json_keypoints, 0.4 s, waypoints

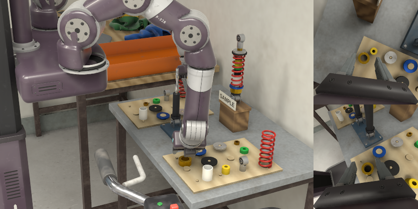R 374 -180 55, 24 67 -70, 94 -34 0, 56. L 604 175 60, 14 -29 -95, -97 -23 -7, 56. Base. Camera -260 -1369 840, 37 82 -43, 91 -40 1
{"right": {"points": [345.6, -260.4, 139.2, 338.5, -167.3, 54.7, 410.1, -192.9, 54.8]}, "left": {"points": [586.7, 209.4, 173.9, 566.7, 165.7, 57.6, 640.4, 183.4, 63.0]}, "base": [0.0, 0.0, 0.000]}

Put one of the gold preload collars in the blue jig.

{"right": {"points": [345.8, -260.5, 139.4, 338.6, -167.4, 55.0, 410.2, -192.9, 55.1]}, "left": {"points": [598.7, 206.3, 168.2, 563.8, 172.8, 52.0, 639.6, 177.9, 52.6]}, "base": [0.1, 0.2, -0.001]}
